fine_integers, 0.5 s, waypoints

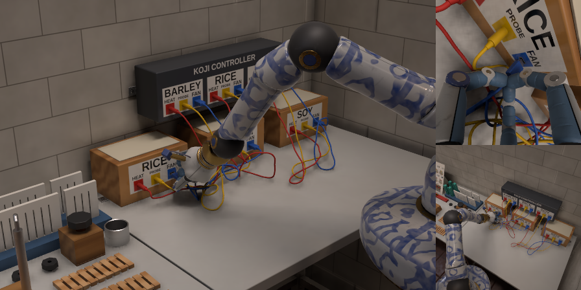R 686 222 845, 77 -5 -64, 26 -89 38, 0, tips 0 -9 133, 5 3 131, -7 5 133. Base. Camera -499 1107 1548, 70 -60 -38, -65 -76 -1
68587,22227,84472,25722,5984,11867,29,0,-925,13256,529,265,13078,-749,546,13273,0,0,0

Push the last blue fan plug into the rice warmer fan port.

68946,22251,84533,25706,5969,11899,0,0,164,12461,-582,-342,12176,637,-375,12068,-9,2,3
